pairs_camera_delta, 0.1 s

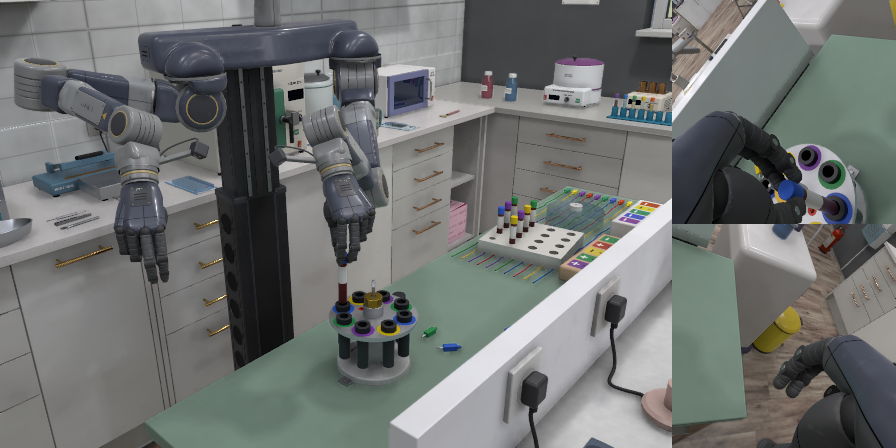R -292 71 993, 3 93 38, 23 36 -90, 45, tips 15 17 124, 24 77 125, 7 77 126, -10 40 66, -21 39 60. L 12 54 1079, 3 93 37, -36 -33 87, 10, tips 16 -32 124, 24 -57 125, 7 -57 125, -10 -43 56, -22 -42 51. Base. Camera 677, -2 -93 -38

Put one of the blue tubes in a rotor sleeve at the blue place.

R: position x=+0 y=+0 z=+0 rotation rx=+0.0 ry=+0.0 rz=+0.1 grip=+1 thumb thumb_x=+0 thumb_y=+0 thumb_z=+0 middle middle_x=+0 middle_y=+0 middle_z=+0 ring ring_x=+0 ring_y=+0 ring_z=+0 little little_x=+0 little_y=+0 little_z=+0 | L: position x=+0 y=+22 z=+9 rotation rx=-0.5 ry=+0.2 rz=-0.3 grip=-10 thumb thumb_x=+0 thumb_y=-7 thumb_z=-2 index index_x=-1 index_y=+3 index_z=-1 middle middle_x=+0 middle_y=+4 middle_z=-2 ring ring_x=+0 ring_y=+0 ring_z=+0 little little_x=+0 little_y=+0 little_z=+0 | base forward=+0 left=+0 turn_left=+0.0
